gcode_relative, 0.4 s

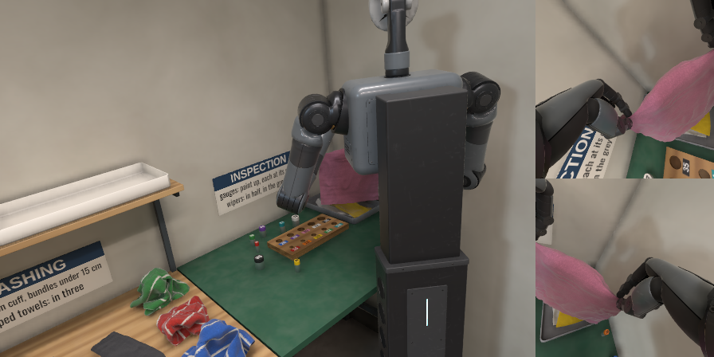R 484 -37 305, 11 7 -99, 99 -8 11, 0, tips 17 35 123, 24 49 124, 6 45 63, -14 43 56. L 504 165 304, 11 4 -99, -98 17 -10, 0, tips 17 -39 122, 24 -54 123, 6 -45 63, -14 -43 56. Base. Camera -1007 341 770, 94 4 -34, -1 -99 -13

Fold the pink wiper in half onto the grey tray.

T1 G91 G1 X17.5 Y7.1 Z3.7 A2.3 B-0.4 C-12.0 S0.1
T2 G91 G1 X64.9 Y-3.3 Z3.9 A1.2 B-0.9 C-12.6 S0.0
